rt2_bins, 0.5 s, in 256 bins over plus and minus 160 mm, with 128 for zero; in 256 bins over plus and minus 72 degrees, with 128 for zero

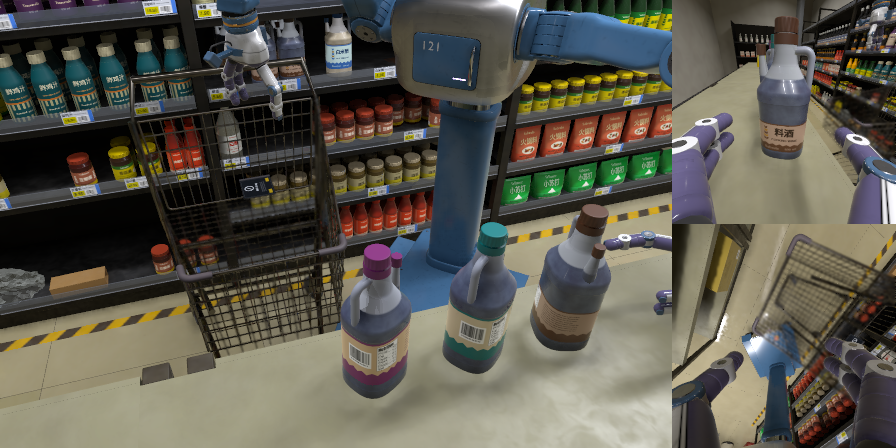R 594 -226 1105, -13 -2 -99, -22 -97 4, 89, tips 0 -54 145, 12 52 146, -12 53 146. L 628 468 985, 57 -81 -15, -82 -58 -2, 112, tips 0 65 145, 12 -64 146, -12 -64 146. Camera 1337 375 1499, -70 -41 -59, -49 87 -3

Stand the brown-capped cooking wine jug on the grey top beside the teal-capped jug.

0 128 128 128 128 128 128 73 128 128 128 128 128 128 128 128 128 116 144 130 128 128 128 28 128 128 128 128 128 128 128 128 128
